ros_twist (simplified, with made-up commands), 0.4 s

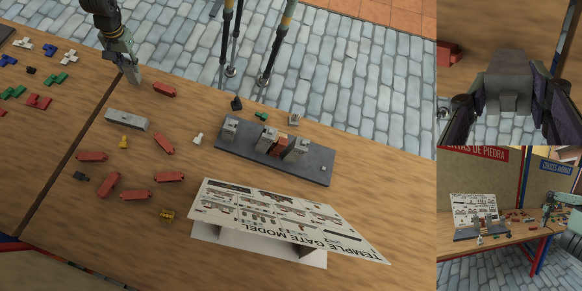R 666 -330 96, -1 0 -100, 15 -99 0, 39. Base. Camera 1093 126 761, -36 -8 -93, -34 94 5

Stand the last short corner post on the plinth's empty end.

twist: {linear: {x: -0.004, y: 0.130, z: 0.113}, angular: {x: 0.00, y: 0.00, z: 0.24}}
gripper: {position: 0.030}
cmd_vel: {linear: {x: 0.000, y: 0.000}, angular: {z: 0.000}}
